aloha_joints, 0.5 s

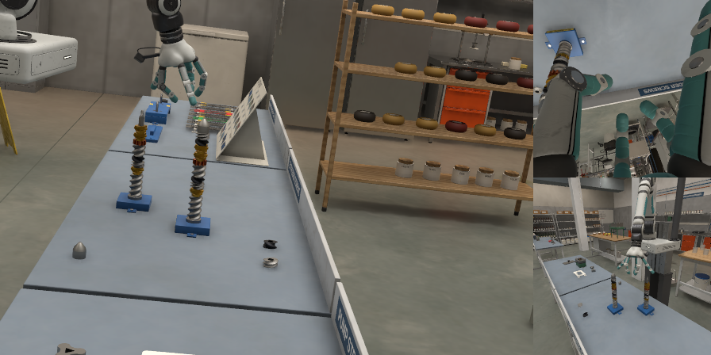R joints -41 17 129 0 13 0, 429 323 335, 27 23 -94, 71 61 35, 49, tips 0 -33 147, 110 -36 132, 19 27 147, -19 26 146, -111 -36 131. Torso joints 893. Base. Camera 824 -1738 677, -7 97 -25, 99 10 13
[-0.718, 0.303, 2.249, -0.006, 0.227, 0.007, 0.31, 0.000, -0.033, 0.147, 0.110, -0.036, 0.132, 0.019, 0.027, 0.147, -0.019, 0.026, 0.146, -0.111, -0.036, 0.131, 0.893, 0.000, 0.000, 0.000]

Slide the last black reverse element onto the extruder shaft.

[-0.630, 0.351, 2.221, -0.091, 0.003, 0.004, 0.31, 0.000, -0.033, 0.147, 0.112, -0.036, 0.130, 0.020, 0.027, 0.147, -0.019, 0.026, 0.146, -0.113, -0.037, 0.129, 0.893, 0.000, 0.000, 0.000]
